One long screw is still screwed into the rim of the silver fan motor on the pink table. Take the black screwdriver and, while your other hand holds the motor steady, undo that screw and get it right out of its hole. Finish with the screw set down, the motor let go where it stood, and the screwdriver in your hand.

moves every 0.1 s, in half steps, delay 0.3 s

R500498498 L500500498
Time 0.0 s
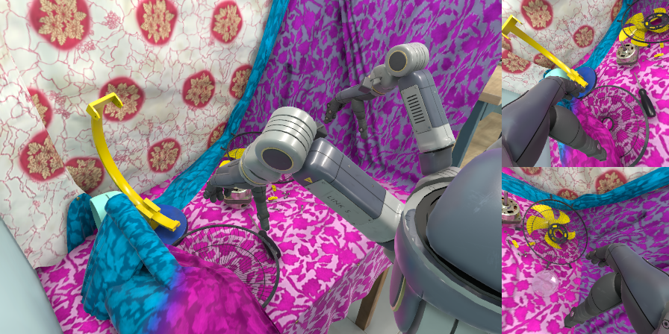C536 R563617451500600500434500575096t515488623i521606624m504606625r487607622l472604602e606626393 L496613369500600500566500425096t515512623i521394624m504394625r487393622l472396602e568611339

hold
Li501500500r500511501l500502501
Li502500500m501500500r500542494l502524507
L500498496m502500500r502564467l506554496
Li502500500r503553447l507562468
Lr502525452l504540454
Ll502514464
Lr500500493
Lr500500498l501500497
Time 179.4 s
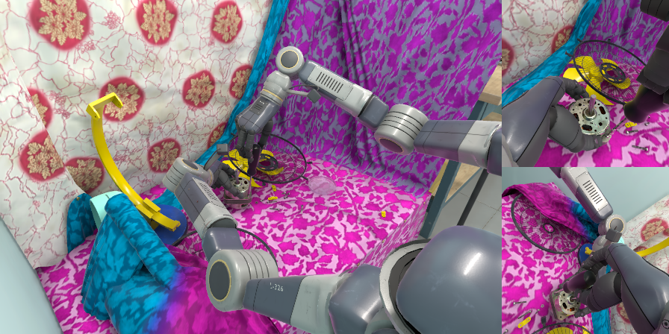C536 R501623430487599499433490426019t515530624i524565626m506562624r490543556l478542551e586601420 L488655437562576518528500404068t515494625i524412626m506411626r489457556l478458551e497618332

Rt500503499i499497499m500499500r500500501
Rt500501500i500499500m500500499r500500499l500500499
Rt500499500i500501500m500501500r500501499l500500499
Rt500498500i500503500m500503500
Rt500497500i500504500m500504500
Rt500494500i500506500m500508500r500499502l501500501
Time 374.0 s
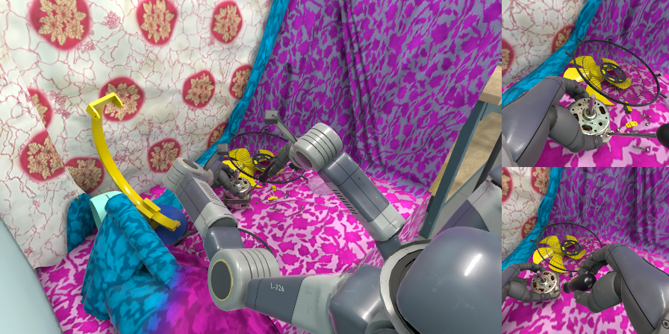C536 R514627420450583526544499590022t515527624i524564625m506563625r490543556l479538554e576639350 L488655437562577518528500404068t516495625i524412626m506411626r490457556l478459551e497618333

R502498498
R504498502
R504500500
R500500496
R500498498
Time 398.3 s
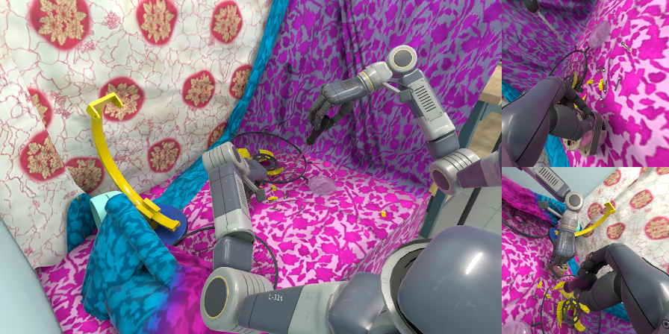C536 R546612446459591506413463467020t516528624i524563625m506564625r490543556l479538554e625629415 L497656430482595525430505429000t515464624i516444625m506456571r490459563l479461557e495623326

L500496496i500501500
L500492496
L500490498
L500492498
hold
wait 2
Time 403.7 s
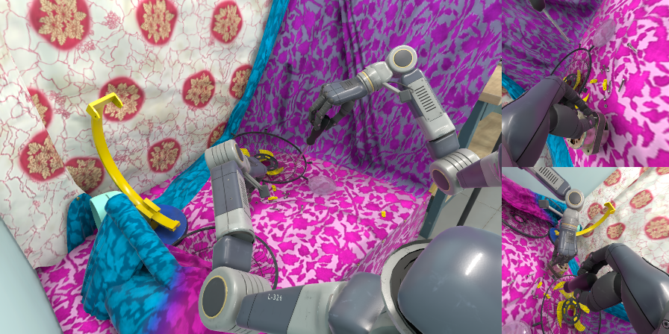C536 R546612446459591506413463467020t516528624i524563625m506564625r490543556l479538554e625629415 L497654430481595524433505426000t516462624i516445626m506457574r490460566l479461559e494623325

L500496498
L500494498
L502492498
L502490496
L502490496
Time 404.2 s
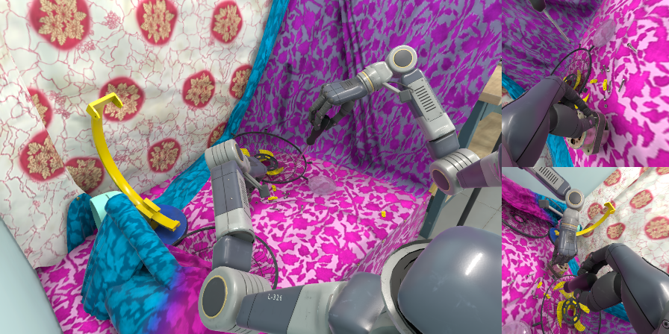C536 R546612446459591506413463467020t516528624i524563625m506564625r490543556l479538554e625629415 L497654430481595524433505426000t516462624i516446625m506456573r490460565l479461558e494623325

L502490494
L504492492
L509494488i500499501m500500501r500500501l500500501
L513498487
L511500489
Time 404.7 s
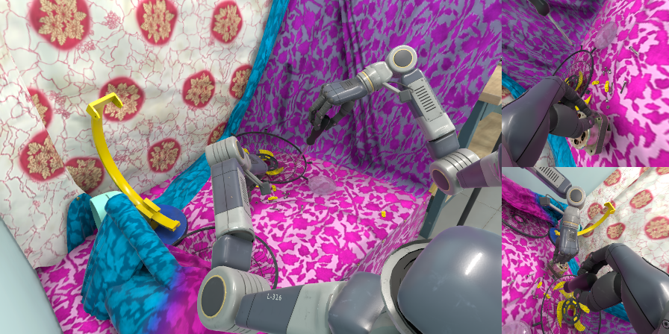C536 R546612446459591506413463467020t516528624i524563625m506564625r490543556l479538554e625629415 L498651430481595525433506426000t515462624i516446625m506456573r490460565l479461558e494622325

L506500492
hold
hold
Lt500506500i499494500
Lt500507500i499493500
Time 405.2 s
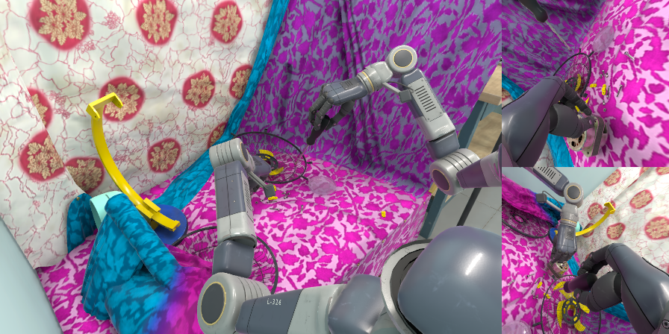C536 R546612446459591506413463467020t516528624i524563625m506564625r490543556l479538554e625629415 L500651427481595524433505426000t515462624i516445626m506457574r490460566l478461559e494624323

hold
hold
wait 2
L500500498500502500500
L500502498500506500500
L498506498500510500500
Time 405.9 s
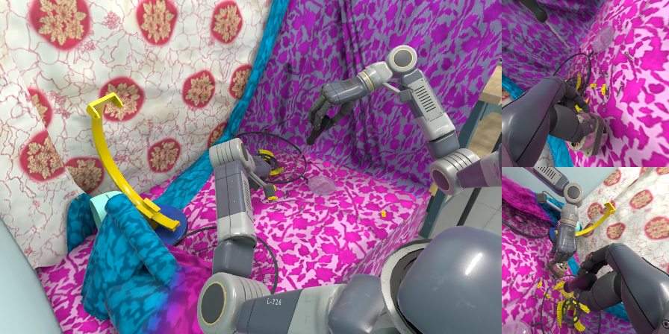C536 R546612446459591506413463467020t516528624i524563625m506564625r490543556l479538554e625629415 L500651427481595524433505426006t515468624i516439626m506456574r490460566l478461559e494624323

L496512500
L496514502
L498510502
L498502500
hold
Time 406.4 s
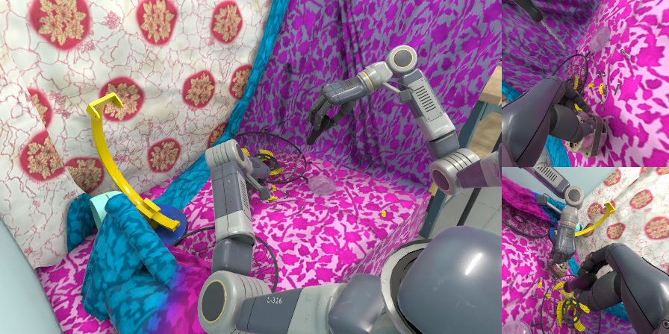C536 R546612446459591506413463467020t516528624i524563625m506564625r490543556l479538554e625629415 L499654428482595525430505429006t515468624i516438626m506456574r490460566l478461559e494623324

hold
L498502502500490500500
L498504506500482500500
L498504506500488500500
L496502504
L496500502
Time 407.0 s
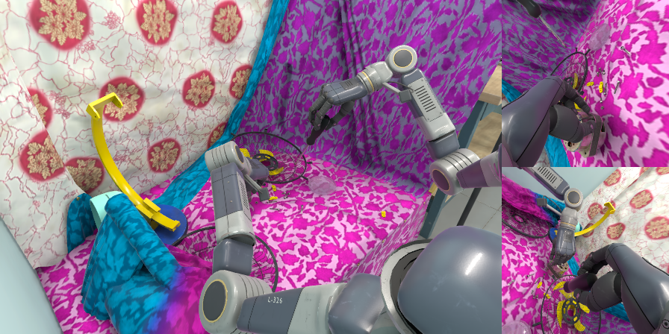C536 R546612446459591506413463467020t516528624i524563625m506564625r490543556l479538554e625629415 L499655429481595525432505427006t515468624i516438626m506456574r490460566l478461559e494624324

L498500500
hold
hold
L500498496
hold
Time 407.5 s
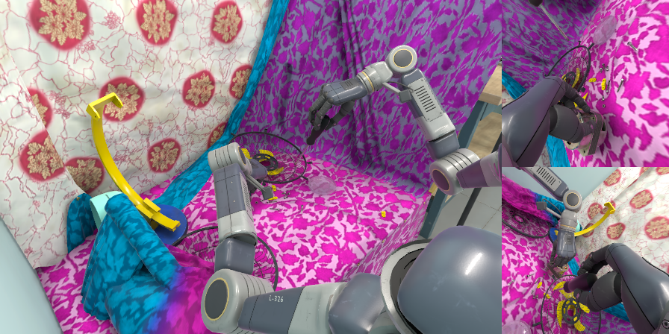C536 R546612446459591506413463467020t516528624i524563625m506564625r490543556l479538554e625629415 L498656430480595523436505423006t515468624i516438626m506456574r490460566l478461559e495624325

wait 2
Lt500495500i500506500
hold
Lt500495500i501507500
Lt500495500i501507499
Lt500496500
Lt500496500
L502496494t500497499i500503499
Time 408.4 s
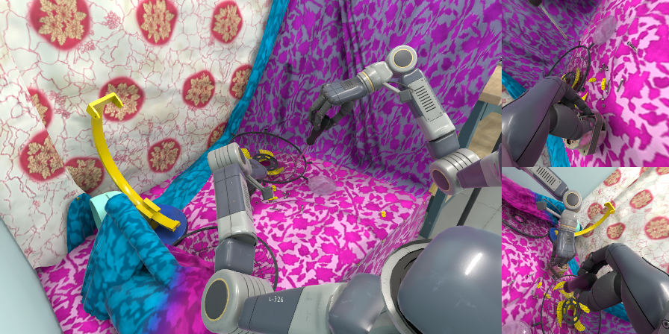C536 R546612446459591506413463467020t516528624i524563625m506564625r490543556l479538554e625629415 L498656430480595523436505424000t515464624i516444626m506456574r490460566l478461559e495624325

L507492490m500500498r500499498l501500499
L515494483l501500498
L521502475m500500497r500500497
L519518475
L511536481
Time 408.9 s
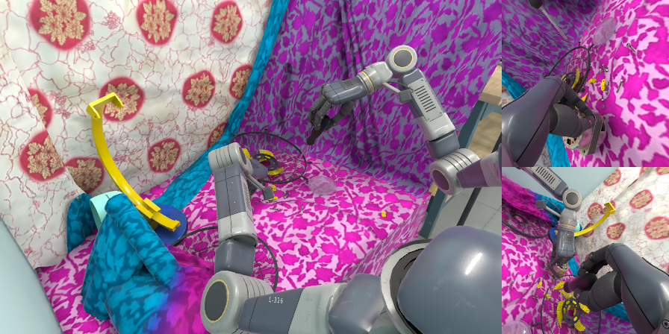C536 R546612446459591506413463467020t516528624i524563625m506564625r490543556l479538554e625629415 L498655429480595523436505424000t515462625i516447626m506456574r490460566l478461559e495624324

L505544488
L502540492
L502526494
L500514496
L500506498
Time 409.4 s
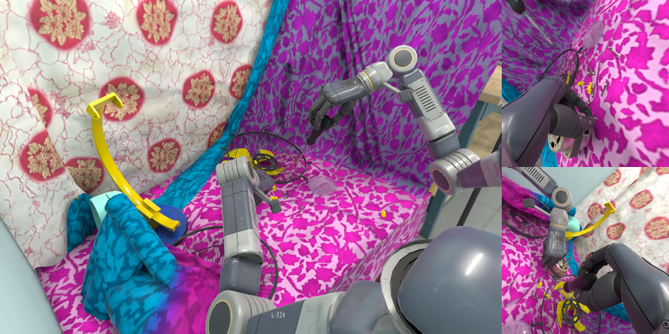C536 R546612446459591506413463467020t516528624i524563625m506564625r490543556l479538554e625629415 L502662424480595523436505423000t515462625i516447626m506456571r490460563l479461557e497630319

hold
hold
hold
hold
L500500496
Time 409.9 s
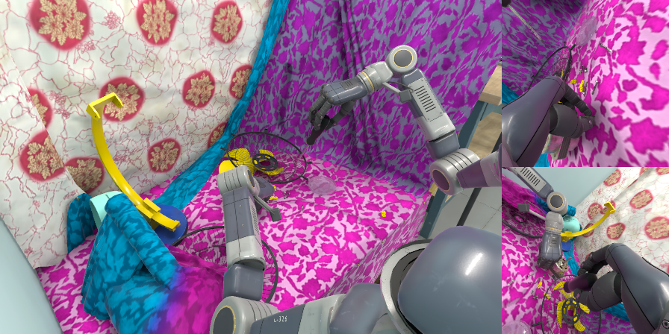C536 R546612446459591506413463467020t516528624i524563625m506564625r490543556l479538554e625629415 L502666424480595523436505424000t515462624i516447626m506456571r490460563l479461557e498632318

hold
hold
Lt501498499l500500499
Lt500499500i500501500l500500499
Lt500501500i500499500l500500501
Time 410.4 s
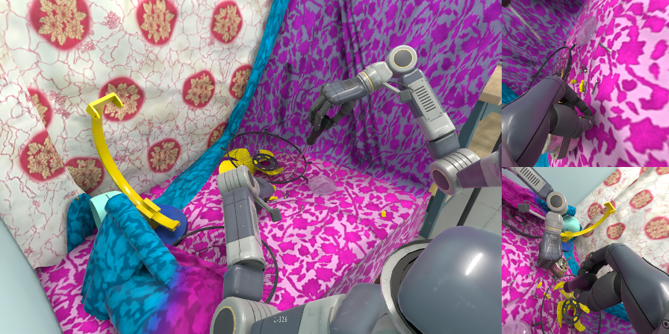C536 R546612446459591506413463467020t516528624i524563625m506564625r490543556l479538554e625629415 L502666424480595524436505424000t515462624i516447626m506456571r490460563l479461557e498632318

Lt500502500i500498500l500500501
Lt500504500i500497500
Lt500505500i499495500
Lt501509500i499492499m500500502r500500502l501500501
Lt501509500
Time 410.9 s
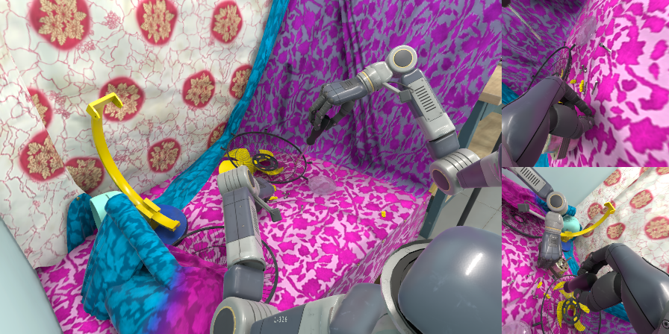C536 R546612446459591506413463467020t516528624i524563625m506564625r490543556l479538554e625629415 L502666424480595523436505424000t514463624i516445626m506456571r490460563l478461557e498632318

Lt501508500m500500502r500500502l500500502
Lm500500502r500500502l500500501
Li500499501l500500501
Lt501502501
hold
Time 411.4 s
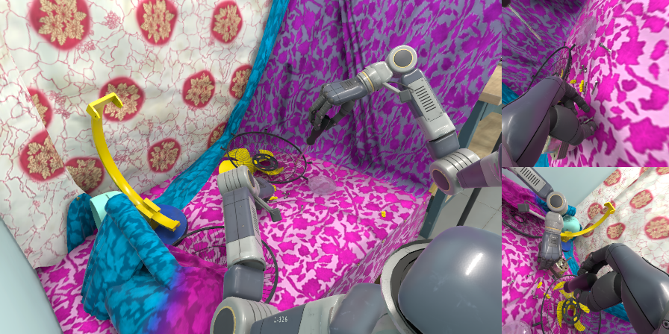C536 R546612446459591506413463467020t516528624i524563625m506564625r490543556l479538554e625629415 L502666424480595523436505424010t515472624i516438625m506456573r490460565l479461559e498632318

Lt501501501
hold
L500500498t501500501
L500496498
L502488496
L506474492t501499500
L511460489t500497500e488492495
L517446483t500497499e484488495
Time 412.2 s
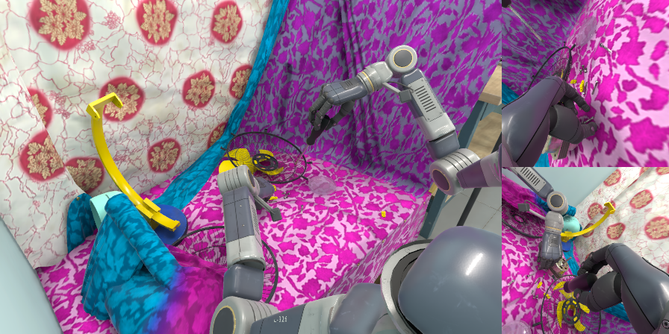C536 R546612446459591506413463467020t516528624i524563625m506564625r490543556l479538554e625629415 L502666424480595523436505424011t515472625i516437626m506456574r490460566l478461560e498632318

L521434475
L525430473
L523434475
L519450481t499500500
L513470487500500500500
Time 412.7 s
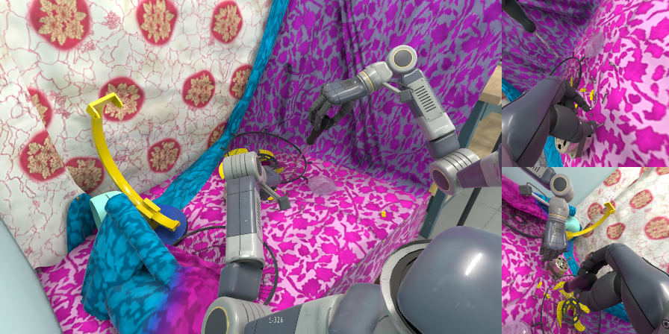C536 R546612446459591506413463467020t516528624i524563625m506564625r490543556l479538554e625629415 L507652419480595524436505424008t516469624i516437626m506456574r490460566l478461560e495630317

L506486492
L500494496
hold
hold
hold
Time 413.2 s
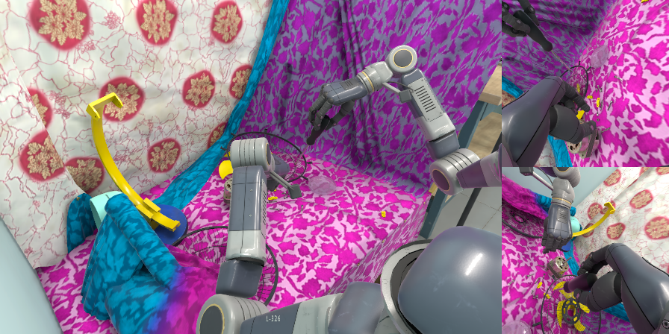C536 R546612446459591506413463467020t516528624i524563625m506564625r490543556l479538554e625629415 L510643416480595524436505423008t515469624i516437626m506456574r490460566l478461560e493628317

hold
hold
hold
hold
hold
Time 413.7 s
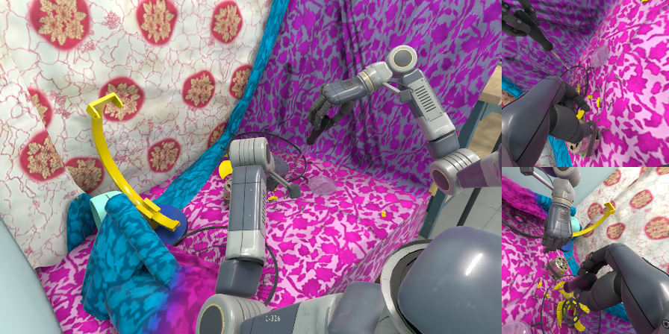C536 R546612446459591506413463467020t516528624i524563625m506564625r490543556l479538554e625629415 L510643416480595524436505424008t515469624i516437626m506456574r490460566l478461560e493628317

hold
hold
hold
hold
hold
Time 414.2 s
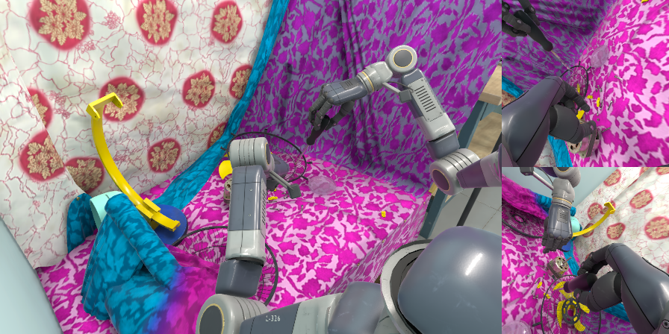C536 R546612446459591506413463467020t516528624i524563625m506564625r490543556l479538554e625629415 L510643416480595524436505424008t515469624i516437626m506456574r490460566l478461560e493628317

done
